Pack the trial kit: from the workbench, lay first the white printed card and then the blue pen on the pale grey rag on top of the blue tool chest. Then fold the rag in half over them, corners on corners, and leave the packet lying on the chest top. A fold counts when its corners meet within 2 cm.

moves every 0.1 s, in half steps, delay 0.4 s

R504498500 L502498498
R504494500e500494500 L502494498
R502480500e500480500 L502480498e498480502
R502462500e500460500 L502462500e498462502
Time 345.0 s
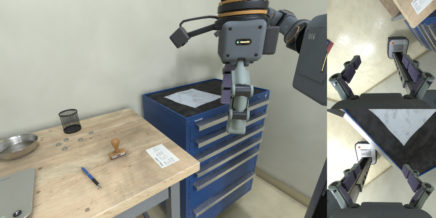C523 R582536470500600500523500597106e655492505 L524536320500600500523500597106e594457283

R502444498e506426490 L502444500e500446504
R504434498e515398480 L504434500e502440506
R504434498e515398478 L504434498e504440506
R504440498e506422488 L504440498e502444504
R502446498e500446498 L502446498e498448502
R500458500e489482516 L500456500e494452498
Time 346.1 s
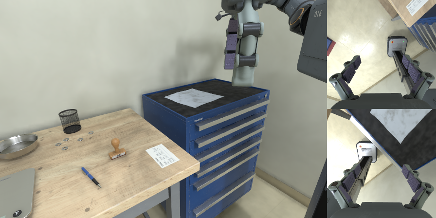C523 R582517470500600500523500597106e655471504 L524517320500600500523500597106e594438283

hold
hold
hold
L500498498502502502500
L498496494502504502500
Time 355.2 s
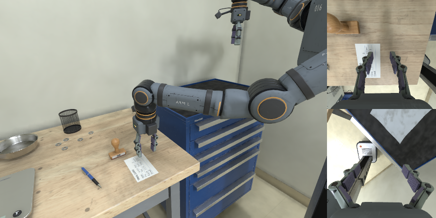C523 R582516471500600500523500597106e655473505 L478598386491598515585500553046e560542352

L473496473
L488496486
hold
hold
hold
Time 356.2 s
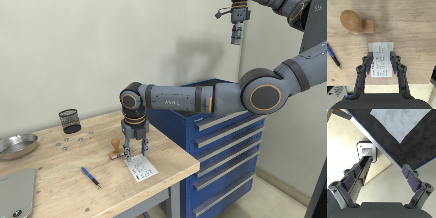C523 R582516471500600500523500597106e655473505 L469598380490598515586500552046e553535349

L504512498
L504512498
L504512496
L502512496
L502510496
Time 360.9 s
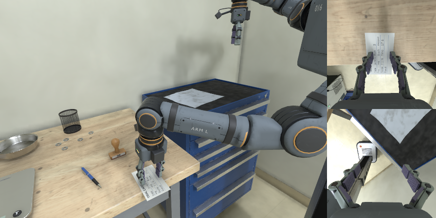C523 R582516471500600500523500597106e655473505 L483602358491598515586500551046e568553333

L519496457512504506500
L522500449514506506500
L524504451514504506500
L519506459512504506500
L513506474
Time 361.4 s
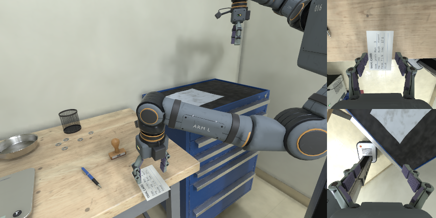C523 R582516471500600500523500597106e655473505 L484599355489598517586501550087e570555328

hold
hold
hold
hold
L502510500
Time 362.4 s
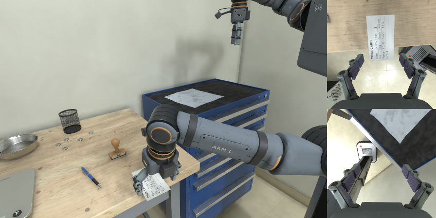C523 R582516471500600500523500597106e655473505 L488601346486596525588501548093e576557318

hold
L502498500502500500482
hold
hold
L502498498
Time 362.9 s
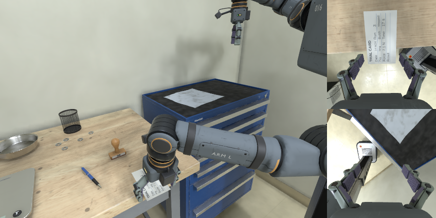C523 R582516471500600500523500597106e655473505 L488606347486596525588500548093e576558319

hold
hold
hold
hold
hold
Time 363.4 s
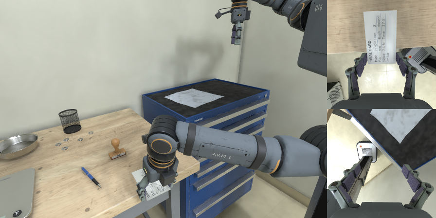C523 R582516471500600500523500597106e655473505 L488606347486595526588500548076e576558319

L502494496
L504486496
L504478494
L504472496
L502472496
L502476498
L502484498
hold
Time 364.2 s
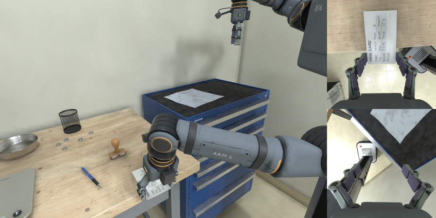C523 R582516471500600500523500597106e655473505 L488604346486595526588500548076e576558318

hold
hold
hold
R502498500
R494498504500496504500
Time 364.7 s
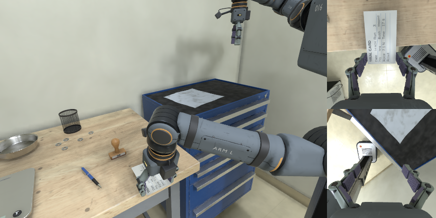C523 R582516471500600500523500597106e655473505 L488600346486595526588500548076e576557317

R484496509498492508500
R472494513496488514500
R459494521495486518500e479548517
R447494526495482522500e480544513
R437494532495480524500e478548511
R429492536495478528500e466574513
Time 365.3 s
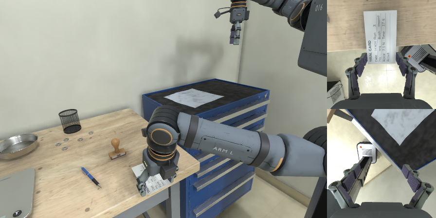C523 R579516472496600499519502598106e653477507 L488600346486595526588500548076e576557317

R421496541497476532500e456584511
R412500545497474534500e448596506
R406508549499474534500e442606500
R402516549499474532500e432612492
R400526545501476530500e425618479
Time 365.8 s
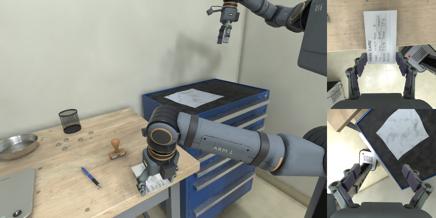C523 R567515478482598493505508600106e649486509 L488600346486595526588500548076e576557317

R399538539501476528500e417616467
R399552531503474526500
R397566519503474522500
R398580503505472516500
R401590483506470512500
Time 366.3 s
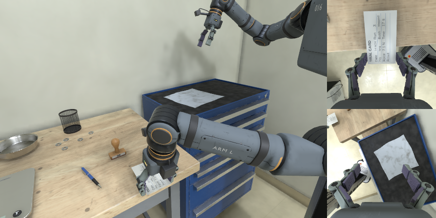C523 R544519490460591485481508598106e633513507 L488600346486595526588500548076e576557317

R403600461506468508500
R410604437506464504500
R417606415506462500500
R424602393508458498500
R432596378508456496500
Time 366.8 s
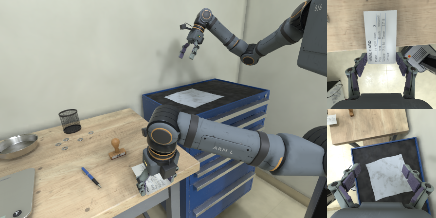C523 R522536491455586476459504591106e613535492 L488600346486596526588500548076e576557317

R440588368510456496500
R451578364512458494500
R460566367514460494500
R468554373516464495500
R474546385518468495500
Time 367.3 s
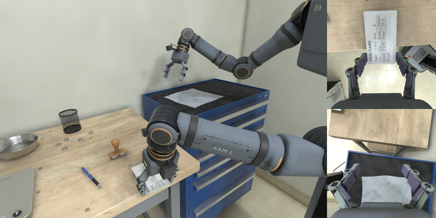C523 R505559469466588467433502574106e594545467 L488600346486596526588500548076e576557317

R479536399520472497500
R485526413520476497500
R490518428518480497500
R494510442516484499500
R495506458512488498500
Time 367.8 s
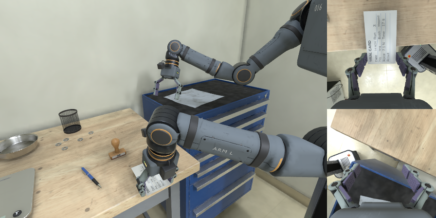C523 R496572443479593470415498553106e584545444 L488600346486595526588500548076e576557317

R499502474508492500500
R500500488
R504498496
R504498500
hold
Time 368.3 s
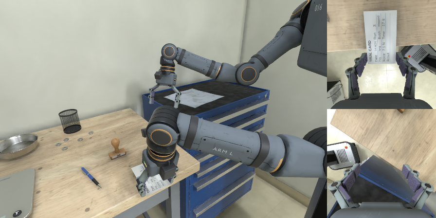C523 R494575430484596479409494542106e581542432 L488600346486595526588500548076e576557317

hold
hold
hold
R504496502
R506496502
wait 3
R502500500500500500488 L502494502
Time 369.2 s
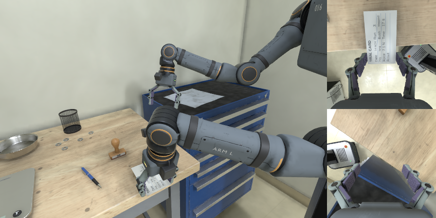C523 R494575430484596479409494542106e581543431 L488600346486595526588500548076e576557317

R500508498 L498482514500504500500
R498520496 L493472532500512500500
R498534494 L482474569500530502500
R496544494 L474484605502546502500
R498534494 L471492637502560504500
L475490649502564504500
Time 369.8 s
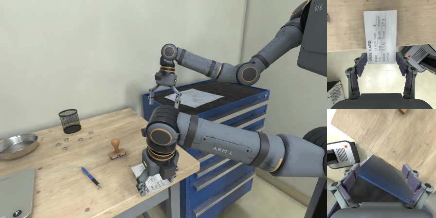C523 R494575429484596479409494542101e581543431 L488599347486595527588500547076e575557319

R502502500 L483486654502566506500
L491482652502566506500
L499478646502566508500
L503478636502564508500
L506478612500554508500
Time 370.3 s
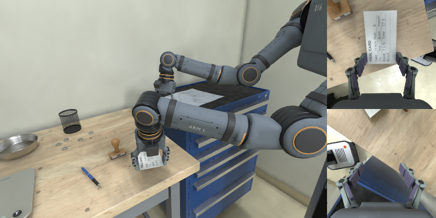C523 R493582428484596479409494542094e582543431 L482596371496595531599501511076e563549339

L507484586500540506500
L506488548500524504500
hold
hold
hold
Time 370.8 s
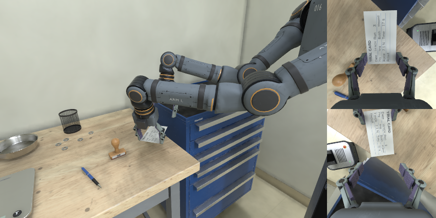C523 R493582428484596479409494542094e582544431 L482593399506595532595504468076e555535354

hold
hold
hold
L504496500
L506496500
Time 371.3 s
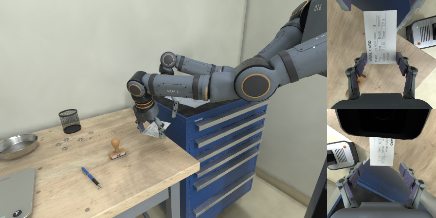C523 R493582428484596479409494542094e582544431 L482592405508595531591506458076e553530357

hold
hold
hold
R500516496
R496534492
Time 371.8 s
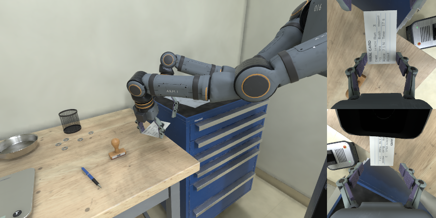C523 R493582428484596479409494542094e582543431 L482592405508595531591506458076e553530357

R494548490
R494546490502500500500
R496532494
R500514496
hold
R504496498500500500481
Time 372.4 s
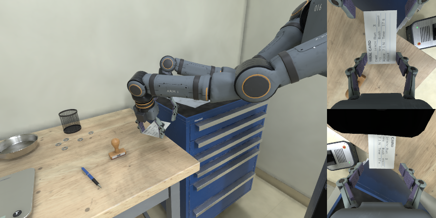C523 R492588427484596479409494542094e582543431 L482592405508595531591506458076e553530357

hold
hold
R502498500
hold
hold
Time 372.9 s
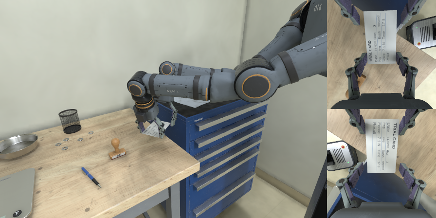C523 R492591426484597480409494541091e582543430 L482592405508595531591506458076e553530357

hold
hold
hold
hold
L504496498500500500520
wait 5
